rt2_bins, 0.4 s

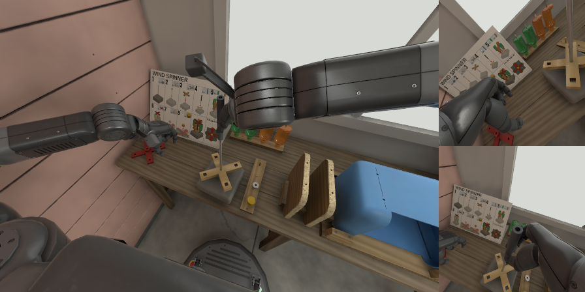R 381 102 1080, 4 43 -90, 99 -12 -1, 10, tips 15 34 124, 24 59 126, 6 59 125, -10 42 56, -22 41 51. L 385 306 922, 0 1 -100, -97 26 0, 35, tips 15 -12 124, 15 -81 125, 6 -44 74, -10 -40 66, -22 -39 59. Base. Head 16 48. Camera 90 24 1367, 60 18 -78, 27 -96 -1

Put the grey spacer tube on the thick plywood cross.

0 128 128 104 127 126 128 255 128 128 128 128 128 128 128 128 128 128 128 128 128 128 128 128 128 128 128 128 128 161 128 128 128 128 128 128 128 128 128 128 128 128 128 128 128 128 128 128 128 128
